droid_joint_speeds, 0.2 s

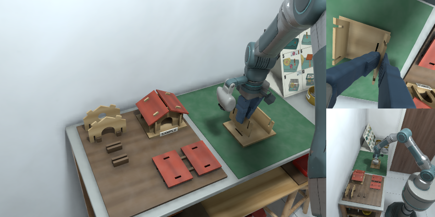R joints 12 48 94 0 38 -31, 608 -117 86, -1 1 -100, -32 95 1, 4. Torso joints 309. Base. Camera -72 282 778, 73 -13 -67, -14 -99 5

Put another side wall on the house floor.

[0.05, 0.11, -0.10, -0.01, -0.01, -0.02, 1.00, 0.000, 0.000, 0.000, 0.00]
